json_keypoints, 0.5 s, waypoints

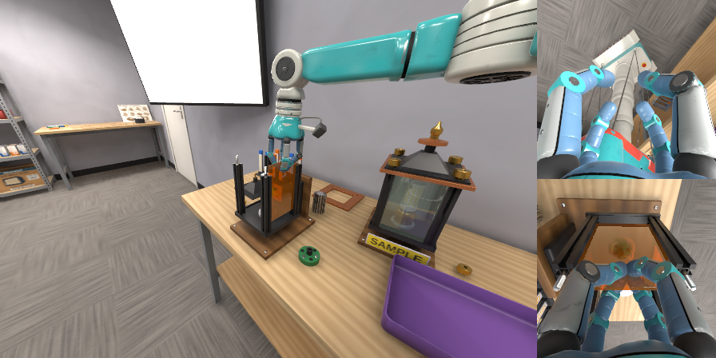R 574 -183 1004, 3 5 -100, 28 96 6, 2, tips 0 -7 122, 8 0 122, 0 8 122, -7 0 122. L 271 331 1183, -1 2 -100, 98 17 0, 35, tips 0 24 123, 24 0 123, 0 -25 123, -24 0 123. Base. Head -16 24. Camera 165 -26 1166, 88 -25 -41, -28 -96 0
{"right": {"points": [571.0, -189.5, 1123.9, 571.0, -193.7, 1003.5, 577.1, -172.8, 1004.7], "thumb": [0.0, -7.5, 121.6], "index": [8.3, 0.0, 122.0], "middle": [0.0, 7.8, 122.5], "ring": [-7.5, 0.0, 122.1]}, "left": {"points": [272.1, 328.5, 1302.6, 298.7, 335.6, 1182.6, 244.2, 326.0, 1182.7], "thumb": [0.0, 23.9, 123.0], "index": [24.4, 0.0, 122.7], "middle": [0.0, -24.8, 123.1], "ring": [-23.6, 0.0, 122.8]}, "base": [0.0, 0.0, 0.000], "head": [-0.281, 0.422]}

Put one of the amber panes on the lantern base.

{"right": {"points": [570.8, -189.4, 1096.4, 571.9, -193.0, 976.1, 577.6, -173.9, 977.2], "thumb": [0.0, 16.5, 103.6], "index": [-29.7, 2.0, 80.0], "middle": [1.0, -32.2, 76.5], "ring": [30.5, 2.0, 79.2]}, "left": {"points": [271.8, 328.6, 1302.6, 298.5, 335.7, 1182.6, 243.9, 326.1, 1182.7], "thumb": [0.0, 23.4, 122.6], "index": [24.5, 0.0, 122.7], "middle": [0.0, -25.5, 122.7], "ring": [-23.5, 0.0, 122.5]}}
